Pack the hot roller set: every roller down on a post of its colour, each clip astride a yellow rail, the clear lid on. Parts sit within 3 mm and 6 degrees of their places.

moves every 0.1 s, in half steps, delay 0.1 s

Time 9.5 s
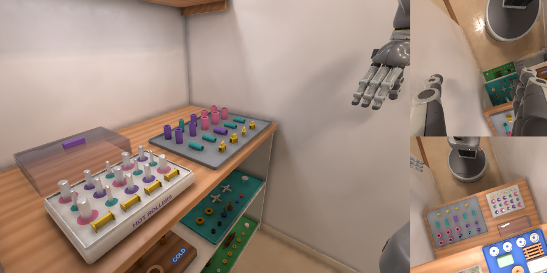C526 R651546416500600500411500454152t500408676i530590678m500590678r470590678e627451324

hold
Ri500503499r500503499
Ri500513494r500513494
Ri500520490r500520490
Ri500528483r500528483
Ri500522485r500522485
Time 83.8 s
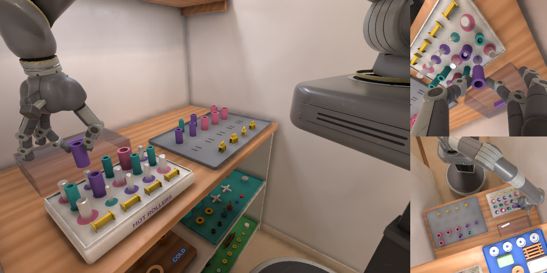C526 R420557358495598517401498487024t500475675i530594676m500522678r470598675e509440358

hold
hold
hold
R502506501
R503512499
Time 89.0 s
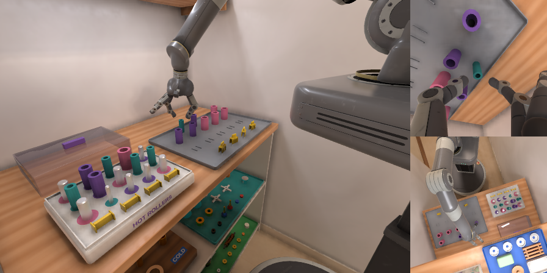C526 R472575468492598519401489513044t500466675i530625657m500533678r470625657e539444412

hold
R500514500t500504500m500495500
R497530501
R497536501t500504500m500495500e495526514
R500530500t500504500m500495500e497522512
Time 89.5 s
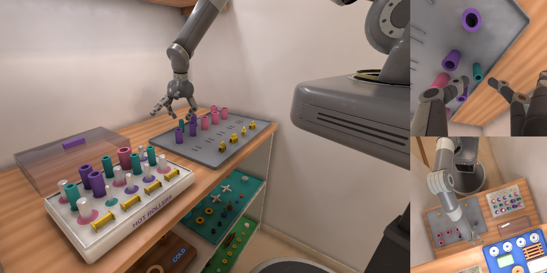C526 R472578468492598519401489513038t500468675i530625657m500530678r470625657e538446412

R503516499t500504500m500495500
Rt500504500m500495500
R500500500t500504500m500495500
Rt500504500m500495500
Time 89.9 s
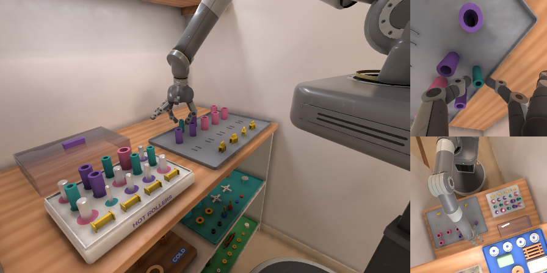C526 R472583468492598519401489513029t500472675i530625657m500524678r470625657e538449414

Rt500504500m500495500
Rt500504501m500495500
Rt500501500m500496499
Rt500506498i500497502m500489496r500496503
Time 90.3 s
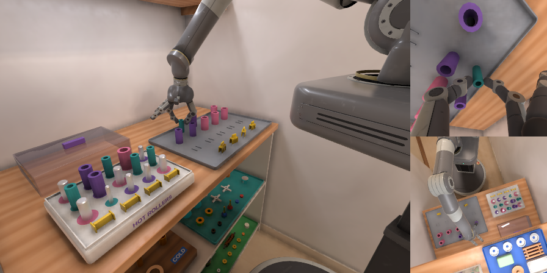C526 R472582468492598519401489513021t500476676i530625657m500520679r470625657e538449414

R500498500t500511496i500493506m500481492r500493506
R500488500t500512495i500493506m500480491r500493506
R500472500t500514495i500492506m500480492r500492506
R501446498i500492506r500492506
